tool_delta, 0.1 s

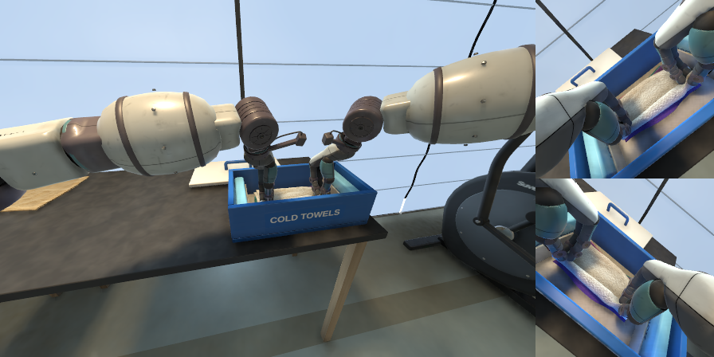R 175 317 487, 5 98 -19, -34 20 92, 0, tips 22 50 152, 28 71 155, 5 68 154. L -1 317 458, 4 98 -20, 3 -20 -98, 0, tips 24 -54 151, 31 -66 154, 6 -66 154. Base. Head -11 29. Camera 408, 0 48 88, 100 0 0

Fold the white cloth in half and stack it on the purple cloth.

R500500498500500500504t500495501i501500500m500502501 L500499499500500500503t498508502i499496501m500496501 B500500500 E500500
